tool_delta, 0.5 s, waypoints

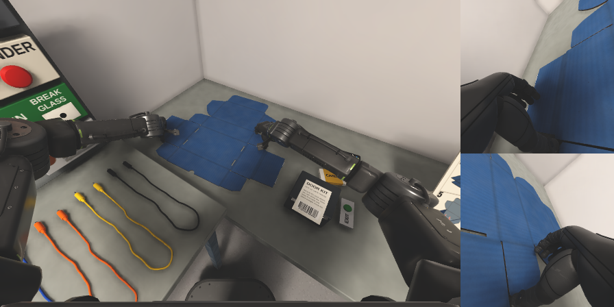R 131 523 517, 5 97 24, -36 -20 91, 65, tips 16 -1 104, 18 76 105, 3 77 106, -11 77 102, -23 78 90. L -283 524 551, -17 97 18, 14 21 -97, 61, tips 12 -3 104, 18 -76 106, 3 -77 105, -10 -77 102, -24 -79 90. Base. Head 0 50. Camera 543, 0 77 64, 100 0 0

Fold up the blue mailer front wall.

R434520516498499500496t497504500i500501500m500500500r500500500l500500500 L549593475500500500504t505504500m500500500r500500500 B500500500
